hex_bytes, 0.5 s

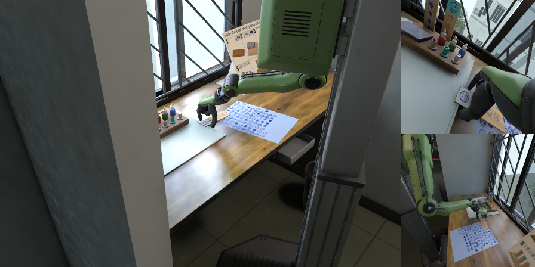R 10 787 1237, -6 100 -4, -70 -2 71, 36, tips 15 12 125, 15 82 125, 7 44 74, -10 41 66. Base. Camera 1552, -1 57 82, 100 2 0

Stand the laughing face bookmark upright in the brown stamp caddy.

8297FC7F2800800800E157FD8BC8097FF727802800800800800800800800800800
